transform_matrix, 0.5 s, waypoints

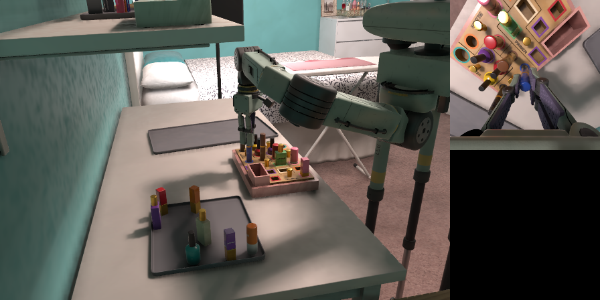R 481 -344 919, 0 0 -100, 90 44 0, 16. Base. Camera 1073 562 1344, -45 -80 -39, -86 50 -4
matrix: -0.438 0.899 0.004 0.481 0.899 0.438 -0.001 -0.344 -0.002 0.003 -1.000 0.919; gripper: 0.016
base: 0.000 0.000 0.000

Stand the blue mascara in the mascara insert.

matrix: -0.438 0.899 0.004 0.481 0.899 0.439 0.000 -0.344 -0.002 0.004 -1.000 0.913; gripper: 0.029
